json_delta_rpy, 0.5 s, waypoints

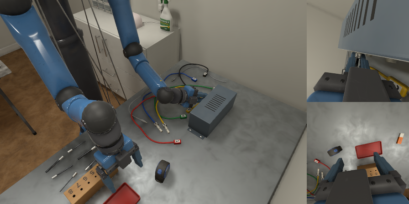R 618 -317 988, 22 -4 -98, -7 -100 2, 94. L 589 235 852, 49 78 -38, -2 -43 -90, 17. Base. Camera 868 -449 1553, -47 52 -71, 77 63 -5

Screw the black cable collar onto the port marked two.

{"right": {"position": {"x": 0.0, "y": 0.8, "z": 0.2}}, "left": {"position": {"x": 0.8, "y": 0.2, "z": -0.9}, "rotation": {"roll": 9.2, "pitch": 0.1, "yaw": -0.1}, "grip": 0.34}, "base": {"forward": -0.1, "left": 0.0, "turn_left": 0.0}}
